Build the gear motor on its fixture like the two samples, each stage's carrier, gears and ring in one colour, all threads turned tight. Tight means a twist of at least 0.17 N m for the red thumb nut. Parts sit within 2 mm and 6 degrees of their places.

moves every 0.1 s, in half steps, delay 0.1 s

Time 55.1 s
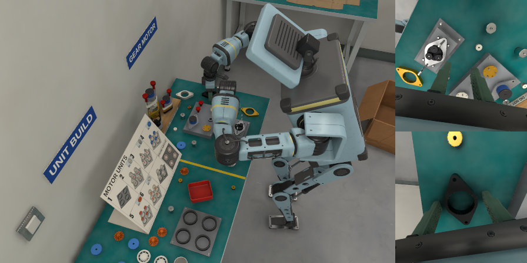C553 R508850581501600501495501400075e569782626 L519821508502600500400502493042e518770432

L390508491501514503506e499492504
L390508491500512500500e499496516
L393514491500512500505e499502523
L399518492501512503500
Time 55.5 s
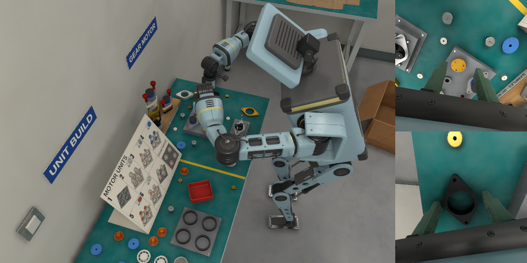C553 R509850581501600501495501400075e569782626 L494822507502600500400502503054e518769435

L420524494501510503500
L449528497499506502500
L474522499499504502500
L490510501
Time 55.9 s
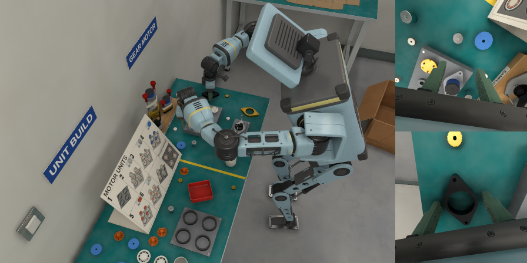C553 R508850581501600501495501400075e569782626 L479828505502600500400502510054e518771440

hold
hold
R500500500500500500476
hold
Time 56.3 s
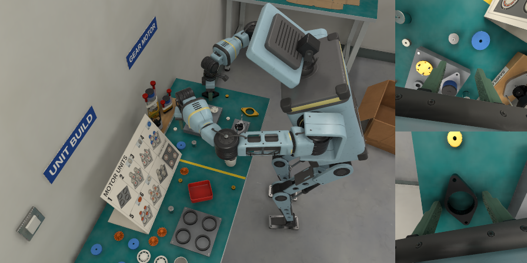C553 R509850581501600501495501400075e569782626 L478828505501600500401501510054e518771440

hold
hold
hold
hold
R500488500
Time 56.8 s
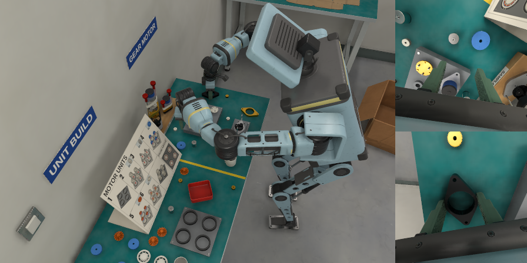C553 R508850581501600501495501400056e569782626 L478828505501600500401501510054e518771440

R500466500
R500434500
R502406501e499456509
R508398484500490500500e495452504
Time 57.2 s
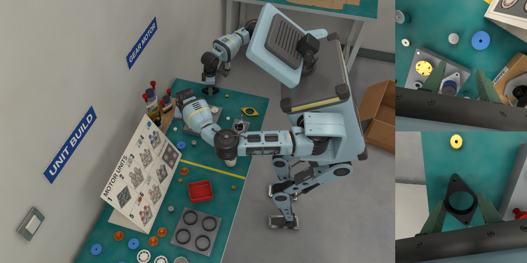C553 R508837581501600500495500400056e569776627 L478828505501600500401501510054e518771440

R522410457501476498500e487464494
R535436430501462498500e480476487
R547466409498452499500e475486480
R552482398498444499500 L500500500
